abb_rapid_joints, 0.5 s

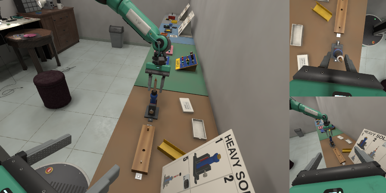R joints 1 7 1 128 -113 79 -47, 484 -97 316, 40 87 -30, 91 -41 4, 110. L joints 83 58 -112 85 -69 56 -80, 588 374 152, -3 -34 -94, -99 11 0, 45. Torso joints 801. Camera 591 -228 564, -7 79 -61, 99 13 5
T_ROB_R: MoveAbsJ [0.9,7.3,0.7,127.9,-113.3,79.2,-46.6], vmax, fine, tool0;
T_ROB_R: g_MoveTo 110.0;
T_ROB_L: MoveAbsJ [83.2,58.1,-112.4,85.1,-69.0,55.7,-79.8], vmax, fine, tool0;
T_ROB_L: g_MoveTo 45.4;
Set_torso [801.3];

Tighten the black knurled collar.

T_ROB_R: MoveAbsJ [0.7,7.3,0.7,127.8,-113.3,79.1,-46.8], vmax, fine, tool0;
T_ROB_L: MoveAbsJ [92.7,65.2,-110.7,90.3,-68.3,66.3,-78.9], vmax, fine, tool0;
Set_torso [802.5];
